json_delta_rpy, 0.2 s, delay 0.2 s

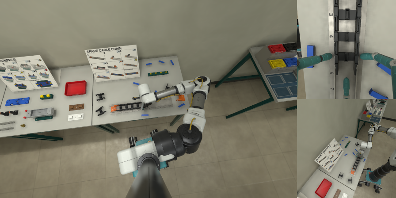R 390 -97 27, 1 0 -100, 79 -61 1, 73, tips 0 -45 199, 38 22 200, -35 20 199. Base. Camera 34 -23 1095, 35 -10 -93, -28 -96 0

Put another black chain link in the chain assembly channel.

{"arm": {"position": {"x": 0.3, "y": 0.2, "z": 5.9}}}
